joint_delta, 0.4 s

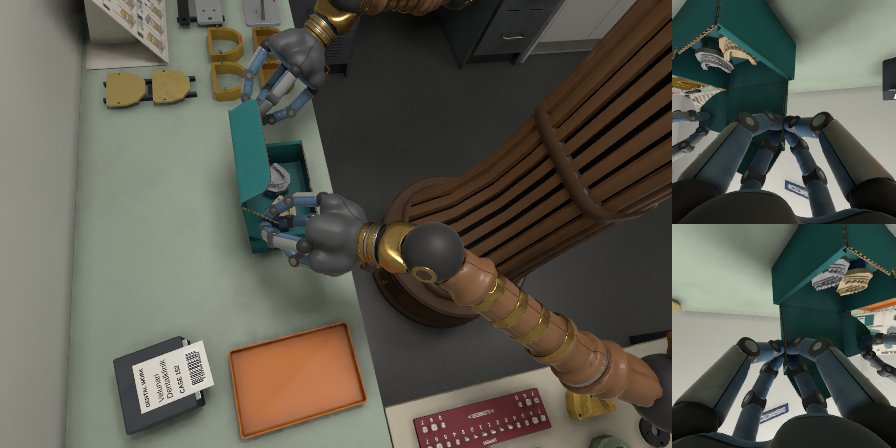R joints 74 29 -93 118 32 -55 -40, 724 -107 1004, 71 46 -52, -1 76 65, 2, tips 0 -10 178, 12 1 178, 1 11 179, -10 0 178. L joints 75 42 -100 118 34 -46 -31, 723 135 1004, 71 -47 -52, 3 76 -65, 2, tips 0 11 177, 12 0 177, 1 -11 178, -10 0 177. Torso joints 439. Base. Camera 744 397 1624, -19 -37 -91, -97 20 12

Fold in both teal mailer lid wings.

R528400397535151463760498t500526482i464499471m497461468r535500472 L506375438545142393763498t500476483i465501472m497536471r533497474 B500500500
